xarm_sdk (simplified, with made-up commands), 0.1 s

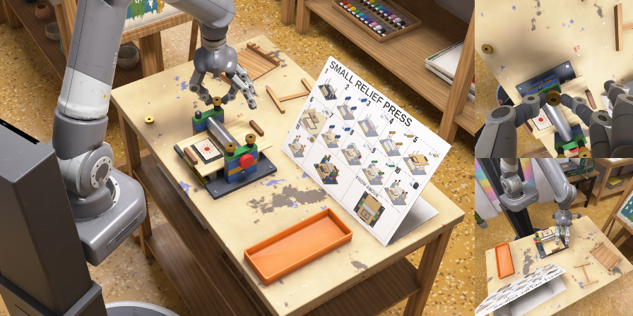R 557 15 154, 1 0 -100, 62 -78 1, 21, tips 0 -24 175, 30 95 176, 0 20 178, -30 94 176. Base. Camera -530 -834 1305, 57 41 -71, 58 -81 0
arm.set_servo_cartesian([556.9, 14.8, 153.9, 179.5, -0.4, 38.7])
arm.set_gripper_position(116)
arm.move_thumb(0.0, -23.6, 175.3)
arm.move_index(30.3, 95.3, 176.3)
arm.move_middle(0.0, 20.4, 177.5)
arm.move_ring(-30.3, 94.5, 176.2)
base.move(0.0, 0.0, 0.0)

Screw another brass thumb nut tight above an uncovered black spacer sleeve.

arm.set_servo_cartesian([556.9, 14.8, 152.8, 179.5, -0.4, 12.7])
arm.set_gripper_position(32)
arm.move_thumb(0.0, -14.3, 172.5)
arm.move_index(30.3, 95.2, 176.4)
arm.move_middle(0.0, 6.9, 172.9)
arm.move_ring(-30.3, 94.1, 176.4)
